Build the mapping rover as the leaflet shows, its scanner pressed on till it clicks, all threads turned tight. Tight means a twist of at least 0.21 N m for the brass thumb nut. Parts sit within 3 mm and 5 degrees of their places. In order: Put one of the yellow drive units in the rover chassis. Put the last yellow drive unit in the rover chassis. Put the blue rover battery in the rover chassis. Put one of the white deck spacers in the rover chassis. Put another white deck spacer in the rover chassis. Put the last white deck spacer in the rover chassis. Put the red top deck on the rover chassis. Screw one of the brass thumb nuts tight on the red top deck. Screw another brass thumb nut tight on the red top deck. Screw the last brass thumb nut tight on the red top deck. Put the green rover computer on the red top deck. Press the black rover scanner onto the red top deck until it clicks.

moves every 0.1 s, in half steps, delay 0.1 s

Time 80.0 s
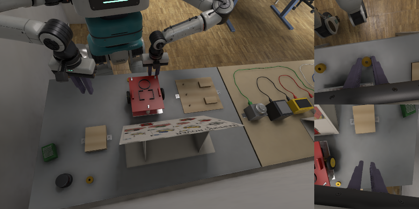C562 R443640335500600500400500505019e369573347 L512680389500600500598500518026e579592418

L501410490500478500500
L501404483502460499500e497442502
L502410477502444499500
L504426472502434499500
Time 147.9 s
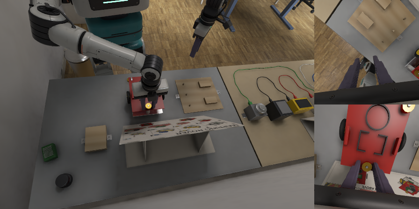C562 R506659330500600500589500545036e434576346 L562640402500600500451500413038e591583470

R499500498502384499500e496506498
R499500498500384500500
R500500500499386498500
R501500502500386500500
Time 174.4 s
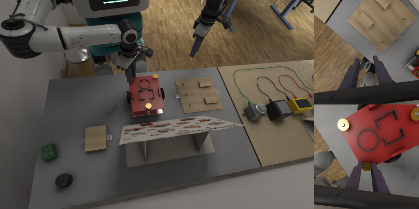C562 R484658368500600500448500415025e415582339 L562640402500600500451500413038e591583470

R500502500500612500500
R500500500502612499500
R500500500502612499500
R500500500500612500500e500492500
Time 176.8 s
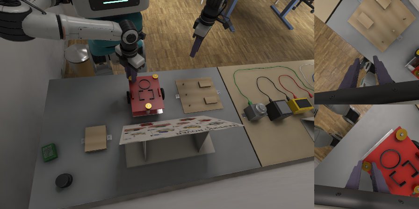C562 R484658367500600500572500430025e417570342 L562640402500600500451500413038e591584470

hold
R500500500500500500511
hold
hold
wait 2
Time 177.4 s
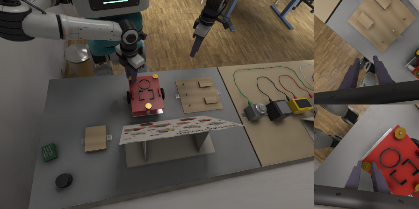C562 R484658367500600500571500430036e417570342 L562640402500600500451500413038e591584470

hold
R500500500500492500500
R500500500500454500500
R500500500500412500500
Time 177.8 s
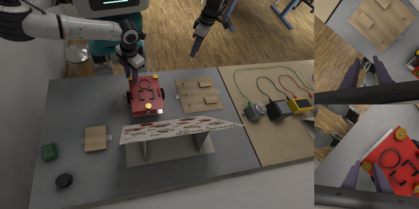C562 R484658368500600500576500435036e417570342 L562640402500600500451500413038e591584470

R500500500500392500500
R500500500500388500500
R500502500500388500500
R500500500500388500500
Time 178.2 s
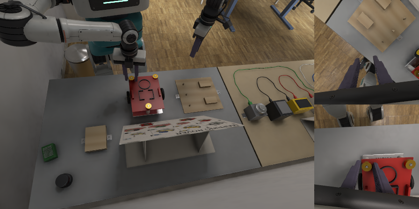C562 R484658368500600500598500520036e416574341 L562640402500600500451500413038e591584470

R500500500500390500500e499504498
R500500500500390500500
R500500500500388500500
R500500500500388500500
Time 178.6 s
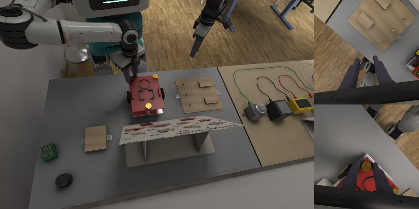C562 R484658368499600500550500587036e416576340 L562640402500600500451500413038e591583470

R500500500500388500500
R500500500500388500500
R500500500500388500500
R500500500502390499500e497504499
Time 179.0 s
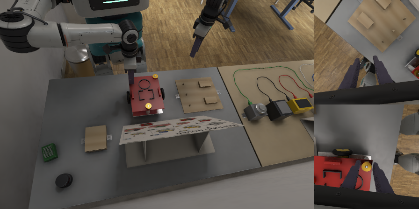C562 R484658368500600500468500595036e416578340 L562640402500600500451500413038e591583470

R500500500502390499500
R500500500500388500500
R500500500500388500500
R500500500500388500500
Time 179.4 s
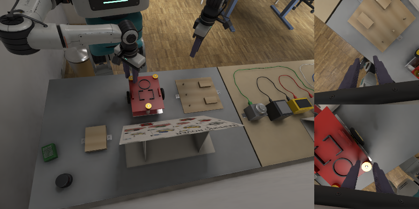C562 R484658368500600500408500539036e415580340 L562640402500600500451500413038e591583470

R500500500500388500500
R500500500499388498500e497500499
R500500500499390498500
R500500500498390501500
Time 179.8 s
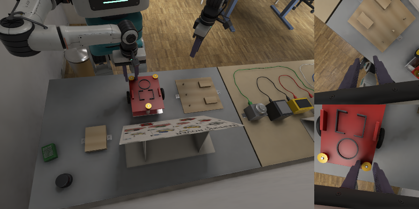C562 R484658368501600500410501457036e415581339 L562640402500600500451500413038e591583470

R500502500498388501500
R500500500500388500500
R500500500500388500500
R500500500500396500464
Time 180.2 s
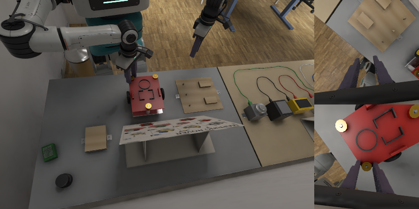C562 R484658368500600500473500404036e415582339 L562640402500600500451500413038e591583470

R500500500500436500500
R500500500500478500500
hold
R500500500
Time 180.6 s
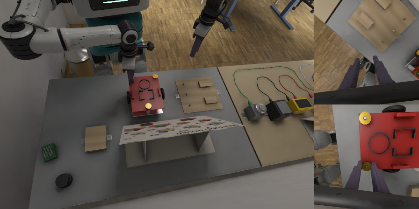C562 R484658368500600500501500400025e415583339 L562640402500600500451500413038e591583470

hold
R500500500500508500500
R500500500500548500500e504488502
R500500500500590500500
R500500500500608500500
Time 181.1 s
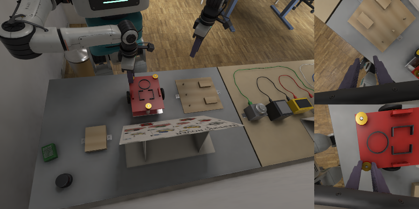C562 R484658368500600500476500403025e415581339 L562640402500600500451500413038e591583470

R500500500500610500500
R500500500500610500500
R500500500501612502500
R500500500501612502500
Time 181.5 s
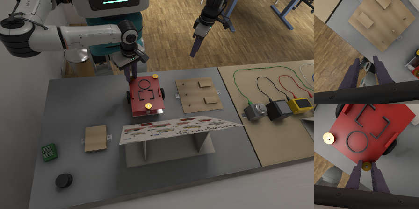C562 R484658368500600500412500452025e415581339 L562640402500600500451500413038e591583470

R500500500500612500500e504490502
R500500500500612500500
R499500498500612500500
R499500498500612500500
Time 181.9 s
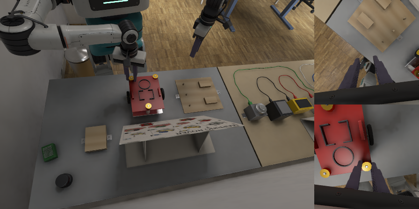C562 R484658368500600500406500534025e415579340 L562640402500600500451500413038e591584470

R499500498500612500500
R500500500500612500500e501488502
R500500500500612500500
R500500500502612499500
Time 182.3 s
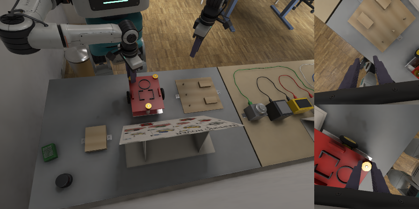C562 R484658368500600500454500589025e416578340 L562640402500600500451500413038e591584470

R500500500502610499500
R500500500500610500500
R498500501500612500500e501488502
R498500501500612500500
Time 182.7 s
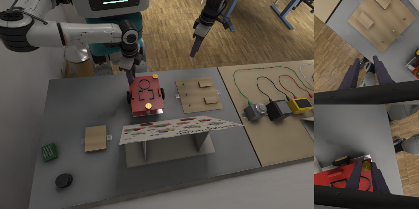C562 R484659367500600500545500589025e416576340 L562640402500600500451500413038e591583470

R498500501502612499500
R498500501502612499500e502488503
R500500500500612500500
R500500500500612500500
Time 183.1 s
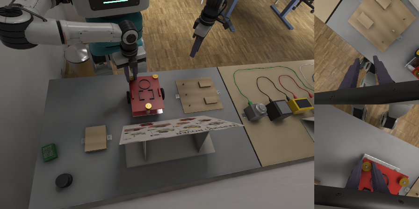C562 R484659367500600500597500525025e416573341 L562640402500600500451500413038e591583470

R500500500502612499500
R500500500502610499500
R500500500500604500500e503482505
R500500500500566500500
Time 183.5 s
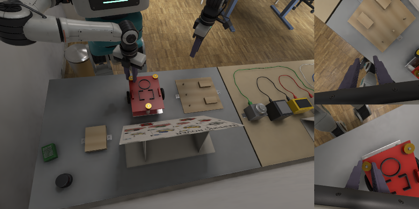C562 R484659367500600500583500445025e417571342 L562640402500600500451500413038e591583470

hold
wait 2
R500500500500500500511
hold
hold
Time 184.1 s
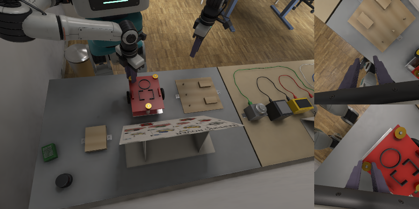C562 R484659367500600500571500430025e417570342 L562640402500600500451500413038e591583470

hold
hold
hold
R500500500500474500500
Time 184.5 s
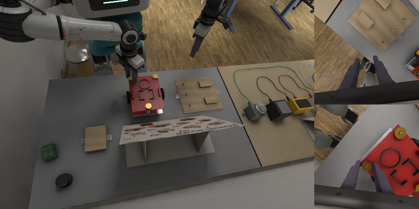C562 R484659367500600500571500430036e417570342 L562640402500600500451500413038e591583470

R500500500500428500500
R500500500500398500500
R501500502500390500500
R500500500500388500500
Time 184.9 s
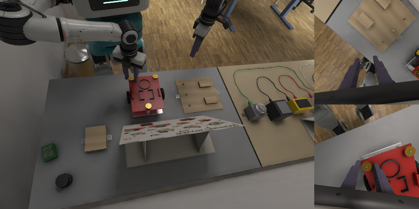C562 R484659368500600500598500479036e416572341 L562640402500600500451500413038e591583470

R500500500500386500500
R500500500500386500500
R500500500500388500500e499506498
R500500500500388500500
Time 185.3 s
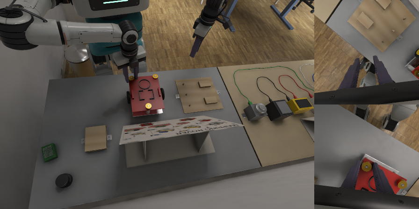C562 R484659368500600500573500568036e416576340 L562640402500600500451500413038e591583470

R500500500500386500500
R500500500500386500500
R500500500499388498500
R500500500500388500500e496506498
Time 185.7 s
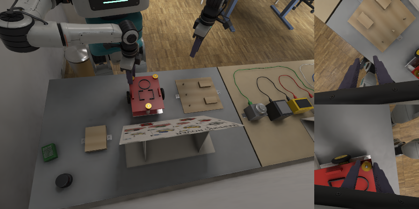C562 R484659368500600500507500600036e416577340 L562640402500600500451500413038e591583470

R500500500500388500500
R500500500500386500500
R500500500500386500500
R500500500500388500500e500502500
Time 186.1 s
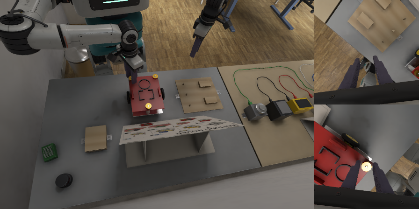C562 R484658368500600500422500562036e415580340 L562640402500600500451500413038e591583470

R500502500500388500500
R500500500500386500500
R500500500500386500500
R500500500500388500500
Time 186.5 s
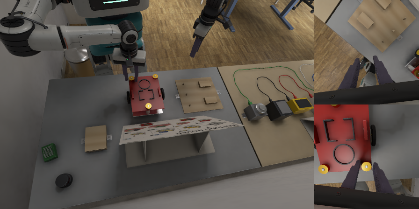C562 R484659368500600500402500482036e415581339 L562640402500600500451500413038e591583470

R500500500500388500500
R500500500500412500464
R500500500498458501500e503494501
hold
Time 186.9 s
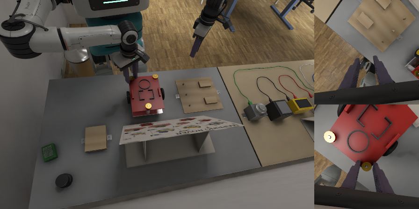C562 R484659368500600500429500429036e415582339 L562640402500600500451500413038e591583470

R500500500500500500500
hold
hold
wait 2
R500500500500526500500
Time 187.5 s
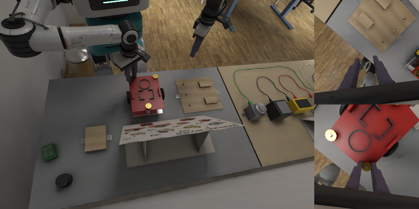C562 R484659368500600500430500429025e415581339 L562640402500600500451500413038e591583470

R500500500500574500500
R500500500500606500500
R500500500500614500500
R500500500500616500500e501488502
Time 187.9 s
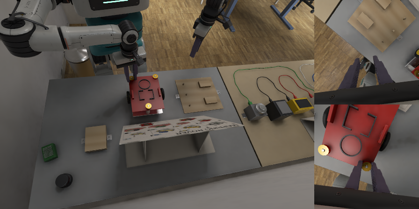C562 R484659368500600500402500479025e415581340 L562640402500600500451500413038e591583470

R500500500500618500500
R500500500500618500500
R500500500500616500500
R500500500500616500500
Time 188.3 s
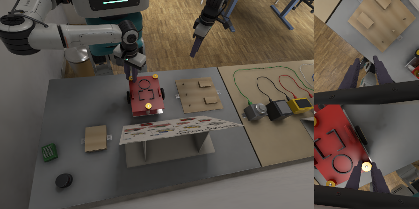C562 R484659368500600500416500554025e416579340 L562640402500600500451500413038e591583470

R500500500500618500500
R500500500500618500500e498488501
R500500500500618500500
R500500500500616500500
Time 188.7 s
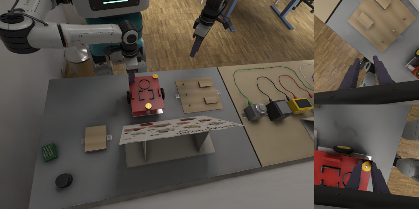C562 R484659368500600500499500600025e416577340 L562640402500600500451500413038e591584470

R500500500500616500500
R500500500500618500500
R500500500500618500500e498486501
R500500500500616500500
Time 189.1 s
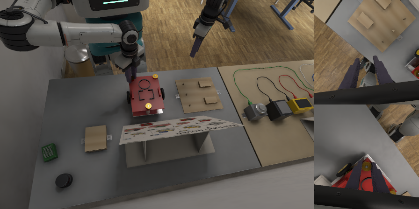C562 R484659368500600500577500564025e416575340 L562640402500600500451500413038e591583470

R500500500500616500500
R500500500500592500500
R500500500500546500500
hold
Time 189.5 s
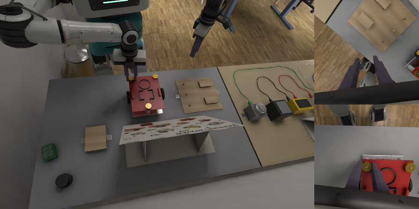C562 R484659368500600500600500497025e416574341 L562640402500600500451500413038e591583470

hold
R500500500500502500513
hold
hold
hold
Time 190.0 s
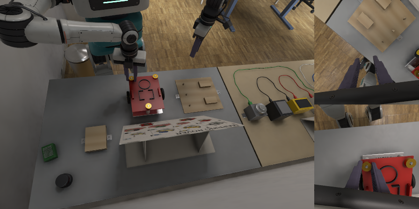C562 R484659368500600500600500496025e416574341 L562640402500600500451500413038e591583470

hold
hold
R500496500
R499474498
R494454494500502500505
